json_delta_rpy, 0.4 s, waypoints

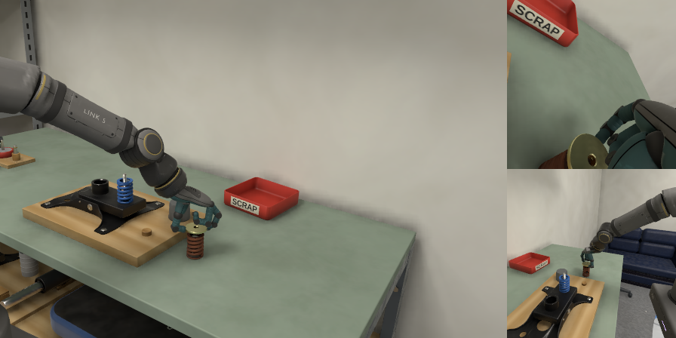R 501 -77 55, 0 0 -100, 68 -73 0, 25, tips 13 14 91, 14 65 91, 5 37 55. Base. Camera -194 -507 493, 86 38 -34, 43 -90 7

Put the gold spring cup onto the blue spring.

{"arm": {"position": {"x": 1.2, "y": 7.7, "z": 66.5}, "grip": 0.13, "thumb": {"thumb_x": 0.3, "thumb_y": 5.3, "thumb_z": -0.8}, "index": {"index_x": 0.5, "index_y": -4.3, "index_z": -1.3}, "middle": {"middle_x": 0.0, "middle_y": 1.0, "middle_z": -3.0}}, "base": {"forward": 0.0, "left": -0.1, "turn_left": 0.0}}
